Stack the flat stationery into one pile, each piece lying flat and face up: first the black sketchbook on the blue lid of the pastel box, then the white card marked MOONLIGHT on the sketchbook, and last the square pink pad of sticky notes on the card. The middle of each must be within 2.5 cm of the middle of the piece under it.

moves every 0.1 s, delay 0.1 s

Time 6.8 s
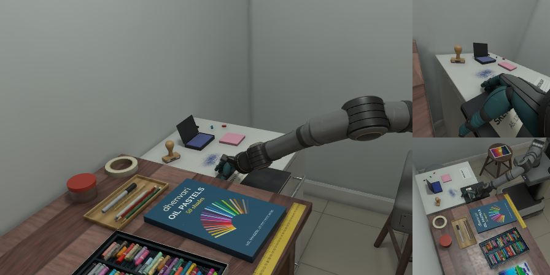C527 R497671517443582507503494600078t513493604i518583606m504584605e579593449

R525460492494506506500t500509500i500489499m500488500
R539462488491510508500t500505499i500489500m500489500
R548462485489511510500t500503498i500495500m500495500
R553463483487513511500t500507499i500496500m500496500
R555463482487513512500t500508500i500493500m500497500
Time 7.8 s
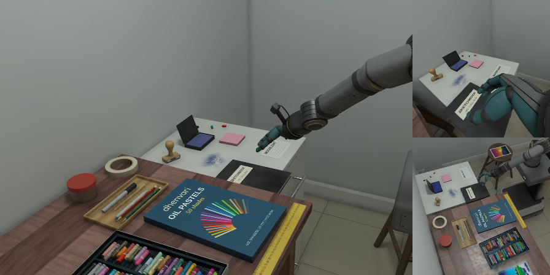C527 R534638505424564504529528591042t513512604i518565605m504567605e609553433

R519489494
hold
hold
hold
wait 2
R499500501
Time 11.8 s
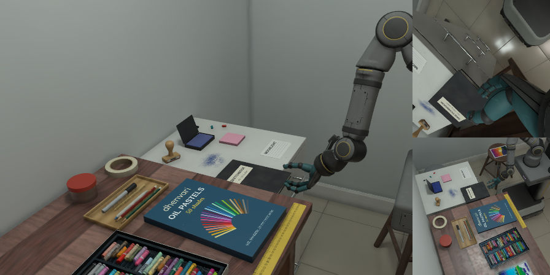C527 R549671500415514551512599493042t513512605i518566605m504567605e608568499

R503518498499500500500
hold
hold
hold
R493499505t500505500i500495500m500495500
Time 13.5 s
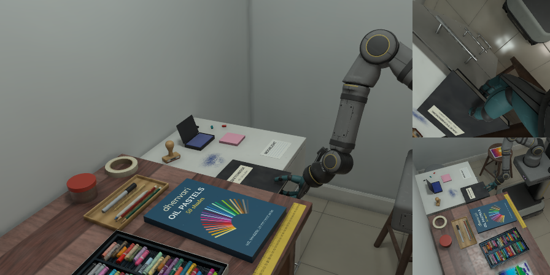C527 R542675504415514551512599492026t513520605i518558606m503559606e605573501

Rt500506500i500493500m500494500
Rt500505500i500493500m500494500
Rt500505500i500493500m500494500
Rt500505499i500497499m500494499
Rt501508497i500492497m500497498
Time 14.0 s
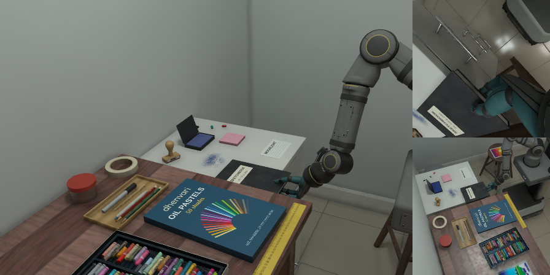C527 R542675504415514551512599492010t513527605i518550606m503550606e605573501

Rt502523491i499483493m500493496
Rt505535481i498474487m501488493
Rt505538478i497472485m501486493
R500495500i497472484
R500486500
R498474502
R496461504
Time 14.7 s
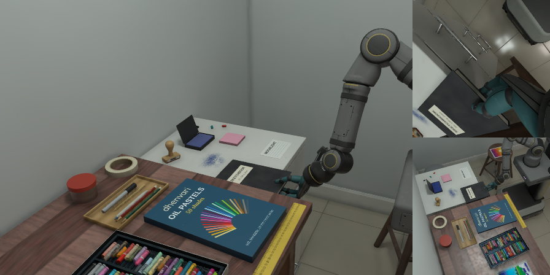C527 R542673504415514551512599492008t513529604i518549606m505550605e607569499

R493452505
R492447505
R493455504
R495472503t507538477i498474486m499488495
R498488502
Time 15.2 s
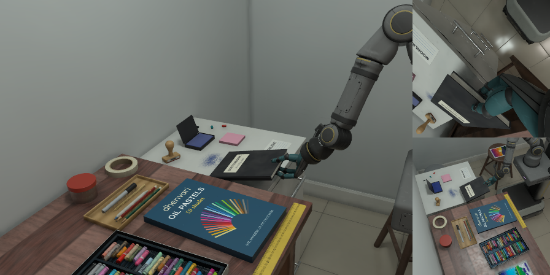C527 R540654505415515551512599492008t512528605i518547605m504549604e615554490

hold
R500499501
R500499500501500501500
hold
hold
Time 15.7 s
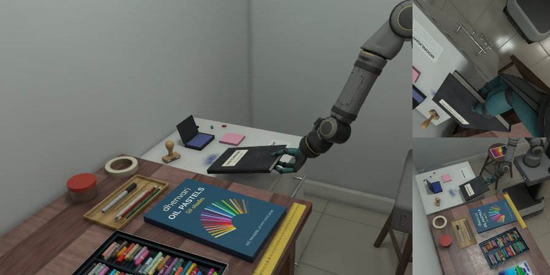C527 R539652506415514551512599492008t512527605i518547605m502548604e615553489

hold
R499478499500501501500
R497459495
R493448486501502501500
R489455476
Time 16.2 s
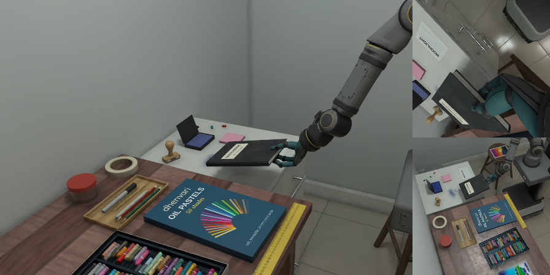C527 R538642504416514552512599492008t513527605i518547605m502548604e620546481

R483469464
R478480455500501501500t506539476m502490495
R475490446
R473495441500502500500
R472498438
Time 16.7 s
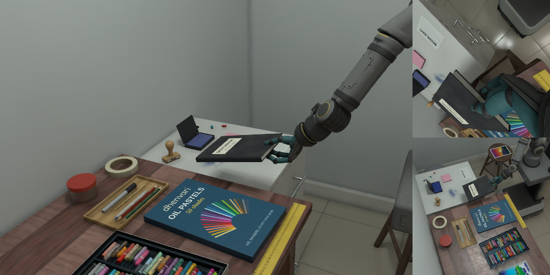C527 R530633484417514554512599492008t513527605i518547605m503548604e617545471

R472499438500502501500
R472499438
R472499438500501501500
R472500439
R473502442
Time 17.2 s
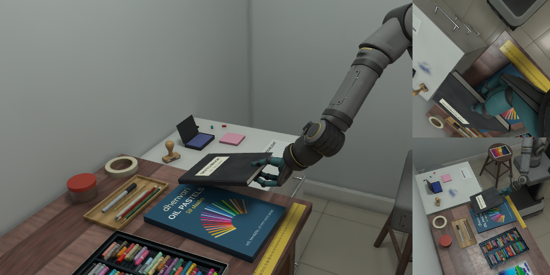C527 R517633457418514556512599492008t513527605i518547605m503548604e602553467

R476505446500500501500
R479507452
R486505468
R493502485
hold
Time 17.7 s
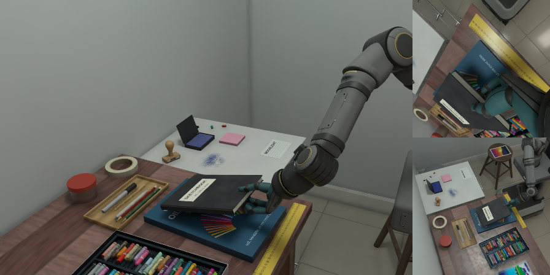C527 R509636438418514556512599492008t513527605i518547605m503548604e592563458

hold
hold
hold
hold
R501498501t505539476m501491496
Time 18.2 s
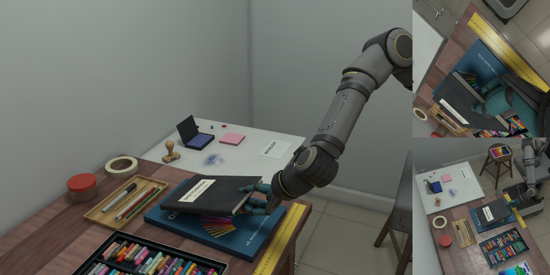C527 R509636439418514556512599492008t513527605i518547605m503548604e592563459

hold
hold
hold
R501507501
R501515501500501500500
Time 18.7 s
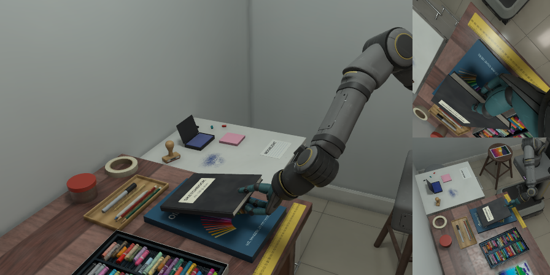C527 R510636439418514556512599492008t511528604i518547605m503549604e592563459

R501519501498501496500
R502516500494500492500
R502512500491500488500
R502509500489500485500
R501508500488500483500
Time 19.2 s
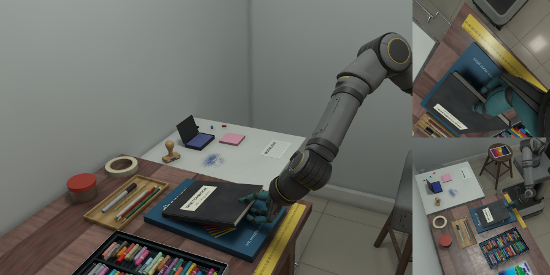C527 R510644438421529554524596483008t512529604i518549606m503550605e589566461

R501507500487500482500i498472484m501488495
R501508500487499482500
R501507501488499483500t506535479i498470483m501485493
R501505501491499488500
hold
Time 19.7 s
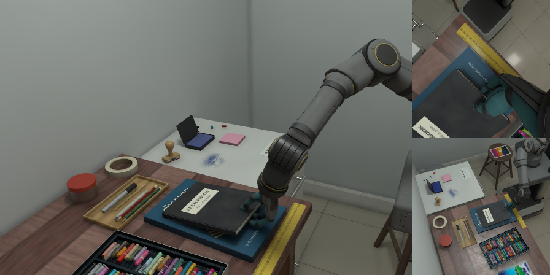C527 R511647438431556546546583468009t511530603i518551606m501551607e587571467

hold
hold
R501502501498500496500t505528486i499476489m502488494
Rt501510497i500491498m501496499
Rt500499500i501500500m500501500
Rt500499500i501500500m500501500
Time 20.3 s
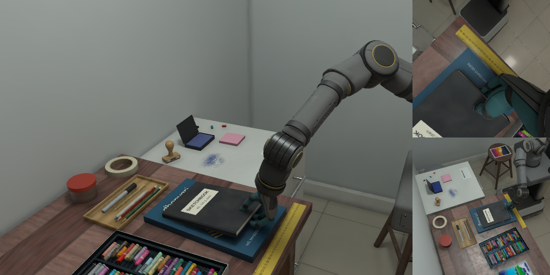C527 R511648438432558546547582467012t511528603i518554607m501552607e587572467

R500500501t500499500i499500499m500502499
Rt500499500i499500499m500502499
Rt501495500i499504499m500506499
R500499501500500500500t501494501i500503499m501504499
Rt501495501i500501499m501503498
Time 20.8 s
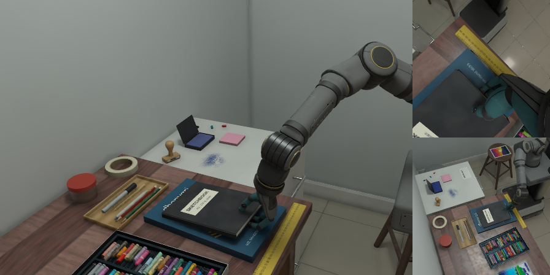C527 R511648438433559545549581466021t512524603i517558606m501556606e586572467

Rt501499501i500499499m502502499
R503499499i500498500m502501499
R511496494m502501500
R520491488m502501500
R526476483
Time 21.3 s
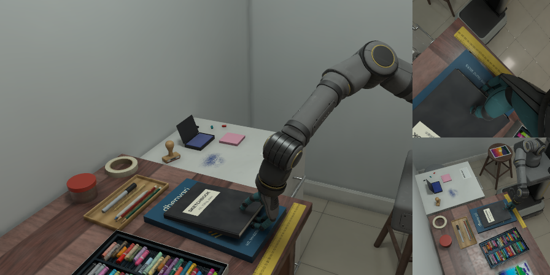C527 R514647436433559545549581466022t512523604i517557606m504557605e587570467

R526465482i500498500m501499500
R519469488
Rm500498500
R503495499i501498499
Rm500498500
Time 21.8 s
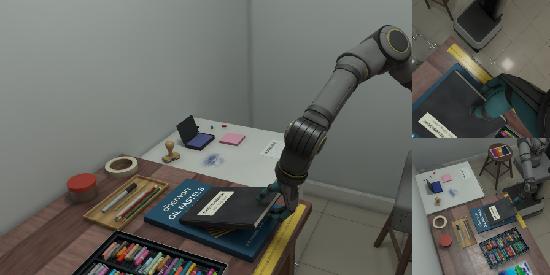C527 R521638431433559545549581467021t513523604i518556606m505557605e592564467

hold
R500499501t500497500i500502499m500502500
R498499503499500499500t500491500i500509500m499509500
R495499505498500498500t500486500i499516499m499516499
R492500507497500496500t500483500i499522499m498520499
R490502508496500494500i499518498m498518498
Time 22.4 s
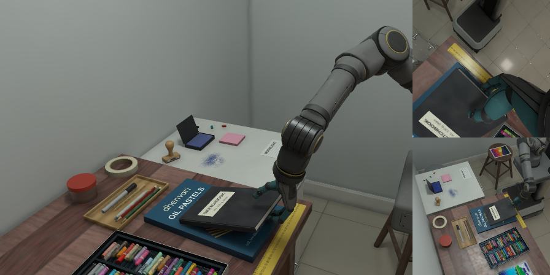C527 R519638432435561544550579465050t512510605i518573605m504572605e591565467

R488504510495500492500i499512498m499513498
R487506511494500492500m500504500
R486507511494500492500i500500501m501495502
R486508511494500492500i500496502m501493502
R486508511494500492500i500494502m500494501
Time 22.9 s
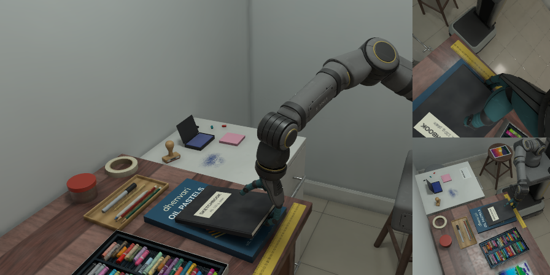C527 R514641436443572539559569459067t512503605i517585604m503579605e587572469

R486509510494500492500i500493502m500496500
R487508509495500494500i501493501m500497500
R489508508496500495500i501493501m500498500
R491506508497500496500m500499500
R494505506i500496500
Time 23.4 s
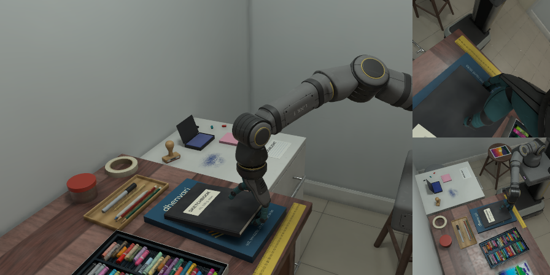C527 R509645439450580534566560455061t512503605i518577605m503575605e583581467

R496504504i500496500m500501500
R498503502
R502501499500500500500
R507500496
R512498493i499499500
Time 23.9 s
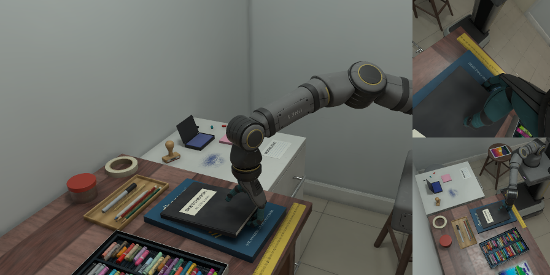C527 R509647439451581533566559454060t512502605i518574605m503576605e582583466

R515496492
R516486491i499500500
R516477490i500502500
R512478494
hold
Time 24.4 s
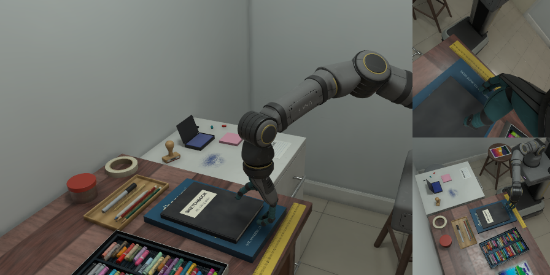C527 R514641436451581533566559454061t512502605i517575605m503576605e585576469

hold
hold
R505498523504493497500t500497500i500503500m500503500
R510497545507487494500t500492500i500509500m500509500
R513495564510482492500t500487499i500510500m500513500
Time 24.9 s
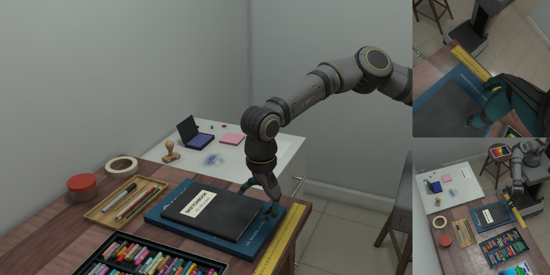C527 R516640442451581533571559461068t512499605i517579605m503579606e586575472

R514495567511481492500i500509499
R514495567512480492500i500505499
R515495567512480492500
R515497568512480492500
R514498567511480492500
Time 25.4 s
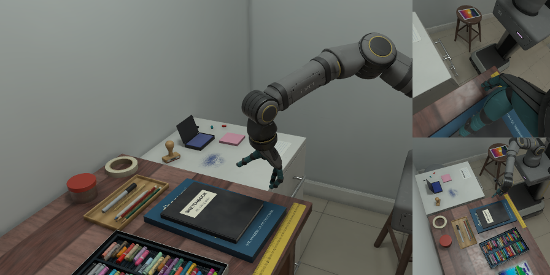C527 R522638471451581532584554494081t512489603i518589604m503589605e593570482

R514501567511481492500
R514503566511481492500
R514506566512481492500
R514508565512481492500
R514511565512481492500
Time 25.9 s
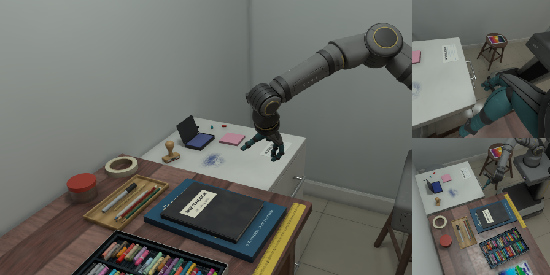C527 R527640500451581532587541528081t512489603i518589604m503589605e600567490

R514513564511481492500
R514516564511481493500e514503518
R514519564511481493500e513506519
R514522563511481493500
R514525563511481493500
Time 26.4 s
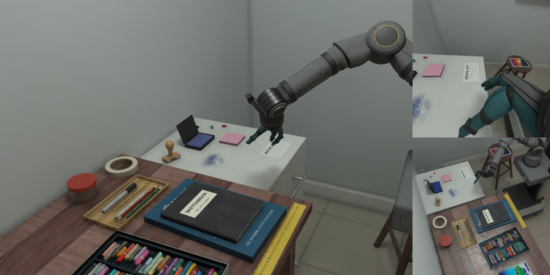C527 R533647527451582531578525558081t512489603i517589604m503589605e606568498

R514527563511482493500
R513528563511482493500
R513528563511482493500
R513528562511481493500
R514528562511481493500
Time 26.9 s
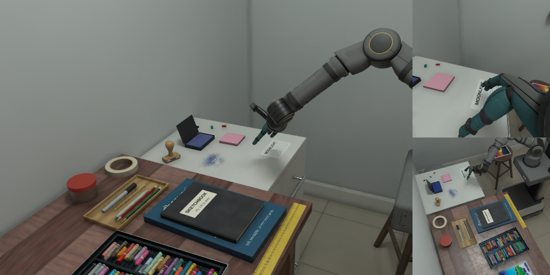C527 R538659555452582531560505580081t512489603i517589604m503589605e608575505

R513526559510482494500
R509518542507488496500
R504509521504494498500
R500502505502498500500
hold
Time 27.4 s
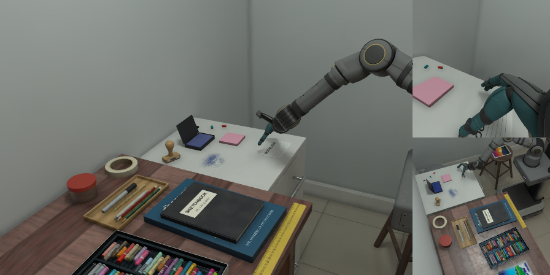C527 R542666571452582531546494589081t512489603i517589604m503589605e609581508

R500500500
hold
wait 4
R499500499
hold
hold
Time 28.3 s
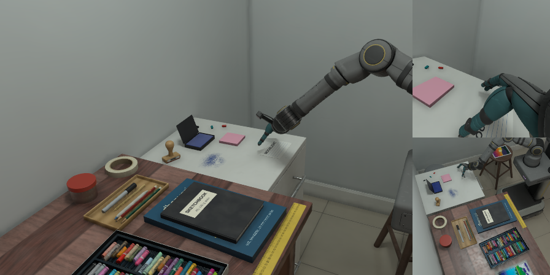C527 R541667571452582531546494589081t512489603i517589604m503589605e609581508

hold
hold
R499511502
R497522504
R497525504
R499519502e498517504
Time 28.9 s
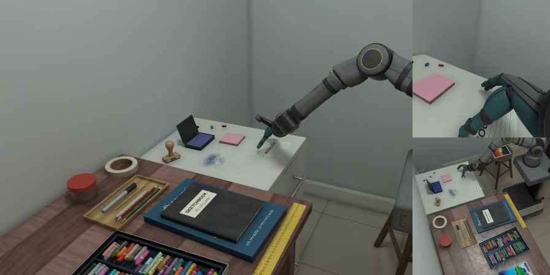C527 R540672571452582531546494589081t512489603i517589604m503589605e607586509

R503510498
R508505495
R515503491
R521502487
R525502485m497499500
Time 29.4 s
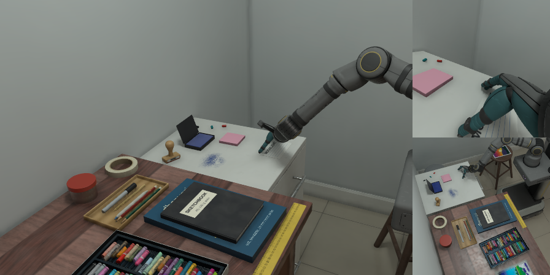C527 R544674569452582531546493589081t514489603i517589604m506591605e609585510

R526502484t498501500
R527502484m496498500
R525502485
R518502489t497501500
Rm497498501
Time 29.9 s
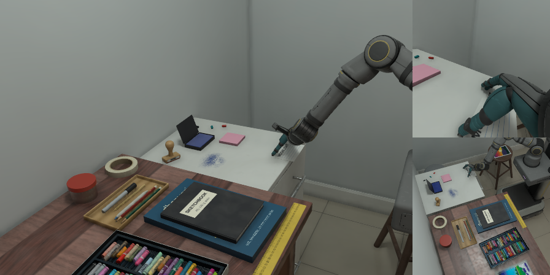C527 R555674563452582531546493589081t514490603i517589604m504591605e614578510

hold
Rt497500500m497497501
Rt497500499
R502502500t497503501i500499500m497496501
R502495499498501501500t499512502i500494501m499492500
R503485499497502503500t499517502i500488501m499487500
R505480498494505507500i500486500m500488500
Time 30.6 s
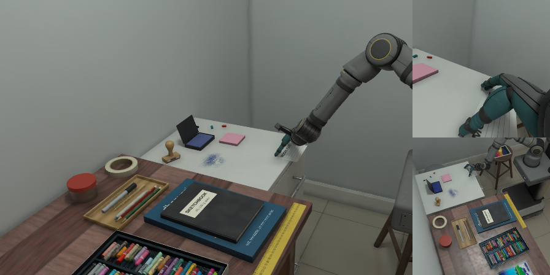C527 R556673562451582531547495588071t512500605i517582605m503583605e615576509

R509481496492508511500t500509499i500488500m500488500
R512488494489511514500t500508499i500490500m500488500
R514492493488512515500t501509499i500493500m500495500
R515494493488512516500t501500500i500499500e523489503
R515495493488512516500t500501500i500499500m500497500
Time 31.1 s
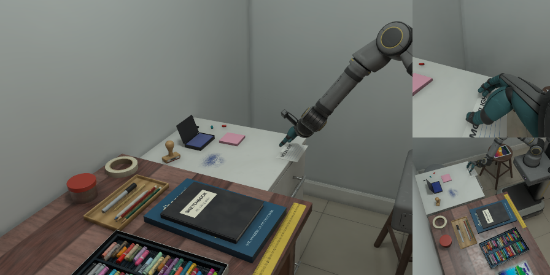C527 R559667560441576527557515581044t513513604i517567605m503570605e623569509

R516495493488512517500t501514498i500490499m500493499
R515495493487512517500t499500500i500499500m500499500
R515495492487512517500t500497500m500499500
R515495492487512516500
R515496492488512516500
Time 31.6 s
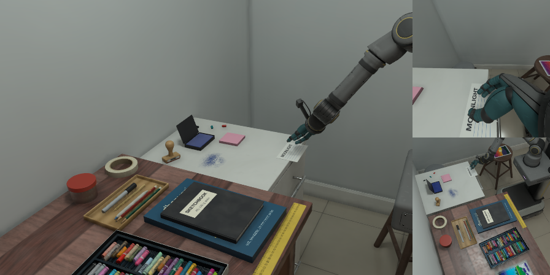C527 R566664557428565526563544564040t513514604i517566605m503567605e633565509

R515496492488512516500
R515496492488512517500
R515495492487512517500
R514496492487512517500
R513498492487512516500e531504501
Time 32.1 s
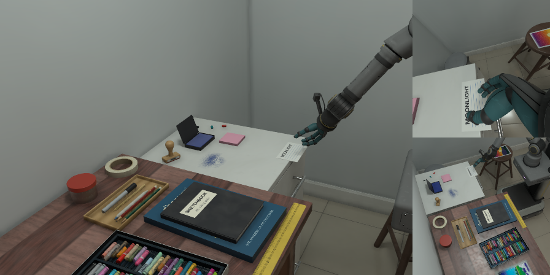C527 R572662553419551529559570542042t513512604i517567605m503566605e644562509

R511503493488512516500e532511505
R509508494488512517500
R507514496488512517500
R504520497487513517500
R503524498488512517500
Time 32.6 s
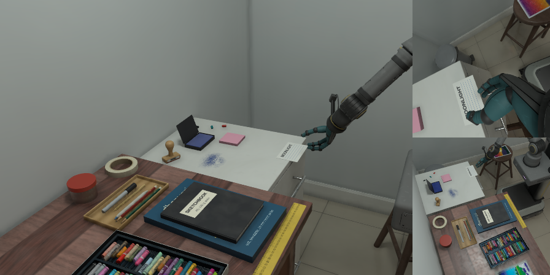C527 R576665551414535538542589514042t513512604i517567605m503566605e658571513

R502526498488512517500
R501527498488512517500
R501527498488512516500
R501521499491510512500
R501511499495505507500
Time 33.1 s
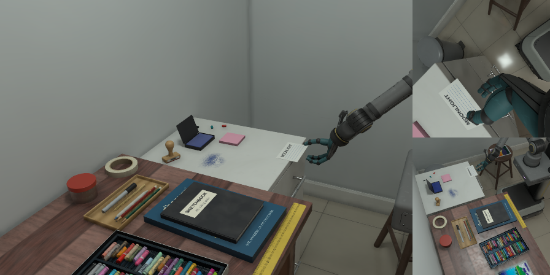C527 R577675550415523547522597493042t513512604i517567605m503566605e671592516

hold
hold
hold
R494500504t500504500i500496500m500496500
R488500508500501500500t500510500i500491500m500491500
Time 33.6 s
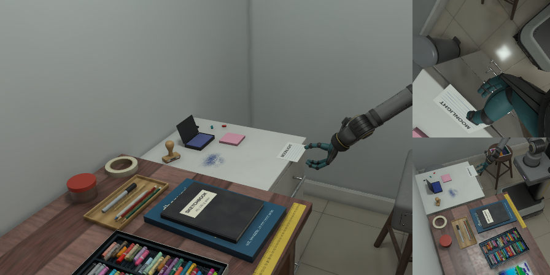C527 R577677551415521549518598490041t513512604i517566605m503565605e671594516

R483500511t500512500i500488500m500488500
R483500511t500505500i500494500m500496500
R488500508t501509498i500493498m500497499
Rt500499500i500497500m500498500
Rt500502500m500497500
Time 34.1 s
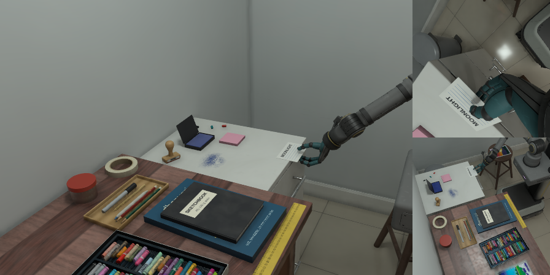C527 R571677554416521550518598489018t513525603i517553605m503556605e665595518

Ri500501501m500499501
Rt501515496i500491497m500495498
Rt499500501i500497500m500498500
Rt499501501i500497500m500496500
Rt499498502i500499501m500497501
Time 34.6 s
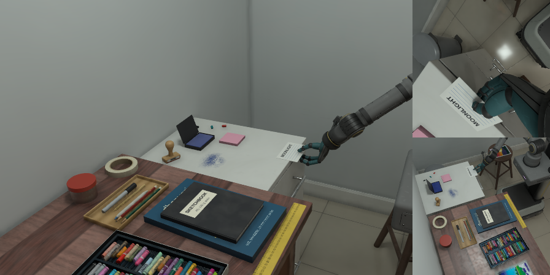C527 R571677554416521550518598489010t513528604i517550605m503551605e665595518

Rt500503500i500496500m500496500
Rt500504500m500495500
Rt500505500i500496500m500495500
Ri500496500m500495500
Rt500504500i500496500m500496500
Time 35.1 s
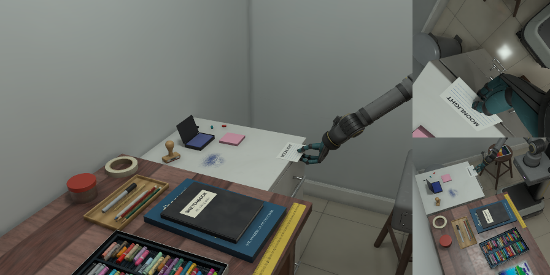C527 R571677554416521550518598489000t513532605i517545605m503545605e665595518

R499498500t500504498i500497499m500499499
R498491501t502520491i499489494m501495496
R495481503t505532481i498480488m501490493
R487470508t506535477i498477486m501488493
R481464511m500488493
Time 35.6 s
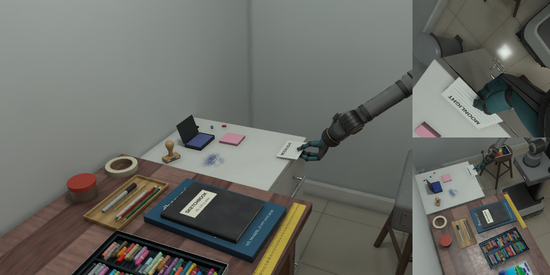C527 R570672555416521550518598489000t513536603i518543605m504544604e663589518

R483471510t505532479i498477486m500487493
Ri498476485
Rt505530480
hold
hold
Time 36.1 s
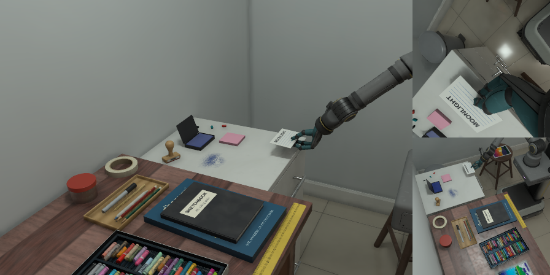C527 R565665558416521550518598489000t513537603i517544605m504544605e658581517

hold
hold
R500501500
hold
Ri498475484m500486491
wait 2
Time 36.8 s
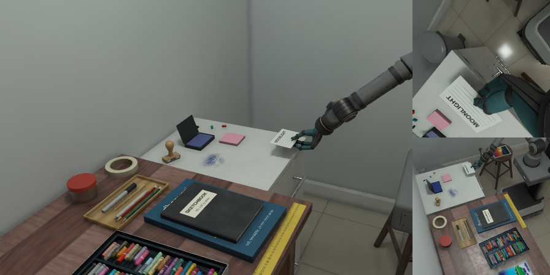C527 R565665558416521550518598490000t513537603i518543605m504544605e658582517

R489488483499500499500e495492498
R479475467498500497500e489481495
R470465453498500496500e482473492
R468464450498500496500
R467465450498500497500
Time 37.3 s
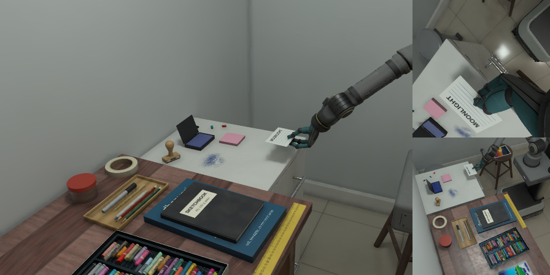C527 R557655544417525549521597487000t513537603i518543605m504544605e653574515

R468464450498500497500t504530481
R468464451498500497500
R468465450498500496500
R467469450497500496500e471485489
R467474448497500496500e469491492
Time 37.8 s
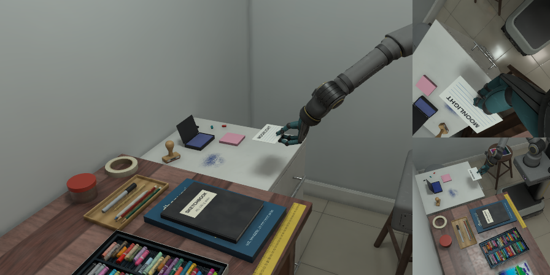C527 R544640523418530549526595485000t513537603i518543605m504544605e641563509

R466480447497500496500
R465486446497500495500
R464492444496500494500
R463496443496500494500
R463498443496500494500e448512486
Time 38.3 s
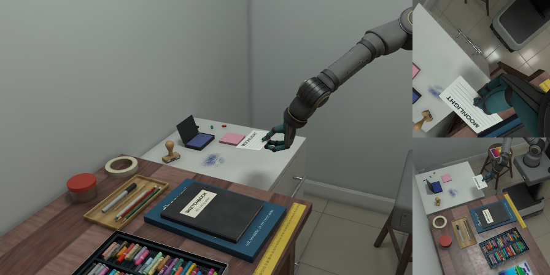C527 R529635498421539547534592480000t513537603i518543605m504544605e623563505

R463498443496500494500e448515483
R463499443496500494500e449517479
R464499443496500494500e450518473
R464499443496500494500
R464499443496500494500
